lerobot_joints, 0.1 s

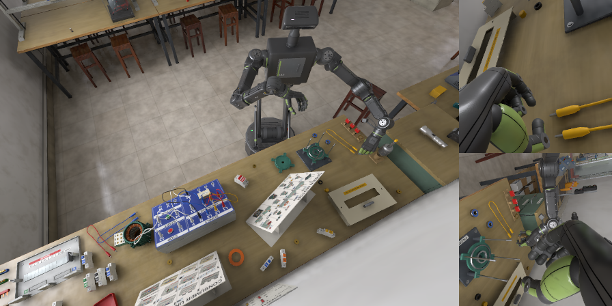R joints 74 23 -36 96 97 -91 -69, 474 -24 1155, 48 35 -81, -59 81 1, 25, tips 15 27 124, 21 67 126, 4 67 126, -12 68 121, -28 70 110. L joints 41 53 -30 60 88 -65 -54, 546 450 823, 1 0 -100, -78 63 -1, 10, tips 18 -29 106, 18 -65 108, 6 -43 74, -10 -40 66, -22 -39 59. Torso joints 413. Base. Camera 1240 -358 2018, -51 -3 -86, 1 100 -4
{"right_j1.pos": 74.4, "right_j2.pos": 23.2, "right_j3.pos": -35.7, "right_j4.pos": 96.0, "right_j5.pos": 97.2, "right_j6.pos": -91.2, "right_j7.pos": -69.4, "right_grip.pos": 26, "right_thumb_x.pos": 14.7, "right_thumb_y.pos": 27.1, "right_thumb_z.pos": 124.3, "right_index_x.pos": 20.8, "right_index_y.pos": 66.6, "right_index_z.pos": 125.5, "right_middle_x.pos": 4.1, "right_middle_y.pos": 67.3, "right_middle_z.pos": 125.8, "right_ring_x.pos": -12.5, "right_ring_y.pos": 67.6, "right_ring_z.pos": 121.5, "right_little_x.pos": -28.1, "right_little_y.pos": 69.8, "right_little_z.pos": 109.7, "left_j1.pos": 40.7, "left_j2.pos": 53.2, "left_j3.pos": -30.3, "left_j4.pos": 59.6, "left_j5.pos": 87.8, "left_j6.pos": -64.9, "left_j7.pos": -54.0, "left_grip.pos": 10, "left_thumb_x.pos": 17.9, "left_thumb_y.pos": -29.3, "left_thumb_z.pos": 105.9, "left_index_x.pos": 17.6, "left_index_y.pos": -64.6, "left_index_z.pos": 108.3, "left_middle_x.pos": 6.1, "left_middle_y.pos": -43.4, "left_middle_z.pos": 74.5, "left_ring_x.pos": -10.3, "left_ring_y.pos": -40.1, "left_ring_z.pos": 65.8, "left_little_x.pos": -21.7, "left_little_y.pos": -39.5, "left_little_z.pos": 59.4, "t1.pos": 413.2, "forward.pos": 0.0, "left.pos": 0.0, "turn_left.pos": 0.0}

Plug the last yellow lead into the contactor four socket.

{"right_j1.pos": 74.5, "right_j2.pos": 23.2, "right_j3.pos": -35.7, "right_j4.pos": 95.8, "right_j5.pos": 97.1, "right_j6.pos": -91.2, "right_j7.pos": -69.5, "right_grip.pos": 26, "right_thumb_x.pos": 14.8, "right_thumb_y.pos": 26.8, "right_thumb_z.pos": 124.3, "right_index_x.pos": 20.8, "right_index_y.pos": 67.1, "right_index_z.pos": 124.8, "right_middle_x.pos": 4.2, "right_middle_y.pos": 67.2, "right_middle_z.pos": 125.8, "right_ring_x.pos": -12.5, "right_ring_y.pos": 67.5, "right_ring_z.pos": 121.5, "right_little_x.pos": -28.0, "right_little_y.pos": 69.8, "right_little_z.pos": 109.7, "left_j1.pos": 42.8, "left_j2.pos": 48.5, "left_j3.pos": -30.9, "left_j4.pos": 50.7, "left_j5.pos": 86.8, "left_j6.pos": -63.4, "left_j7.pos": -59.5, "left_grip.pos": 10, "left_thumb_x.pos": 18.0, "left_thumb_y.pos": -29.2, "left_thumb_z.pos": 105.9, "left_index_x.pos": 17.6, "left_index_y.pos": -64.5, "left_index_z.pos": 108.3, "left_middle_x.pos": 6.1, "left_middle_y.pos": -43.4, "left_middle_z.pos": 74.6, "left_ring_x.pos": -10.4, "left_ring_y.pos": -40.2, "left_ring_z.pos": 65.8, "left_little_x.pos": -21.0, "left_little_y.pos": -39.1, "left_little_z.pos": 58.7, "t1.pos": 413.2, "forward.pos": 0.0, "left.pos": 0.1, "turn_left.pos": 0.0}
